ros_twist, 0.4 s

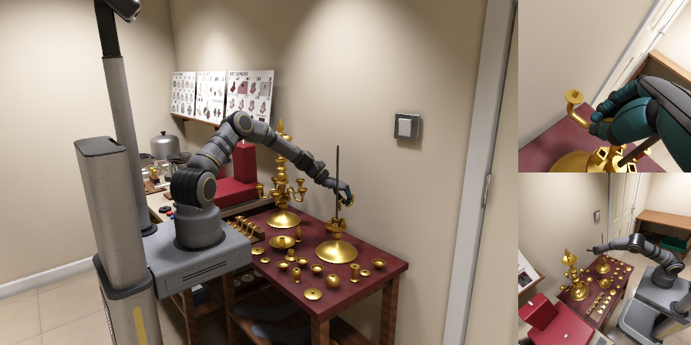R 632 -22 189, 34 -9 -94, 21 -96 17, 0, tips 13 33 104, 19 45 105, 6 47 105. Base. Camera -271 -860 704, 51 80 -31, 83 -55 -6

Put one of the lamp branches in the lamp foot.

twist: {linear: {x: 0.003, y: -0.014, z: -0.036}, angular: {x: 0.01, y: -0.01, z: -0.10}}
gripper: {position: 0.000}
thumb: {thumb_x: 0.000, thumb_y: 0.000, thumb_z: 0.000}
index: {index_x: 0.000, index_y: 0.000, index_z: 0.000}
middle: {middle_x: 0.000, middle_y: 0.000, middle_z: 0.000}
cmd_vel: {linear: {x: 0.000, y: 0.000}, angular: {z: 0.000}}
